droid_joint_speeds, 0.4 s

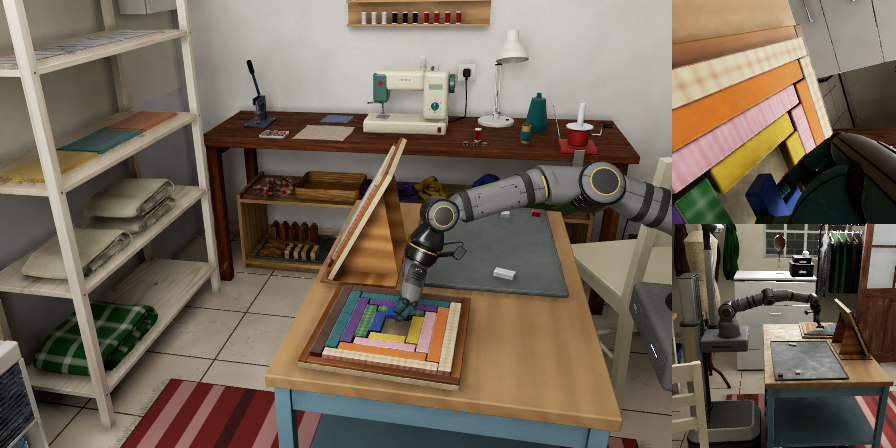R joints 7 66 41 46 -23 52 -83, 653 138 47, 40 -28 -87, 5 96 -29, 10, tips 13 24 104, 13 54 105, 6 38 53. Torso joints 468. Base. Camera 539 1178 702, 21 -89 -40, -98 -21 -3

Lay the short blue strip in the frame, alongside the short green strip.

[0.01, 0.04, -0.01, 0.03, 0.00, -0.07, -0.01, 1.00, -0.001, -0.017, 0.005, -0.003, 0.016, 0.005, 0.000, 0.000, 0.000, 0.000, 0.000, 0.000, 0.000]
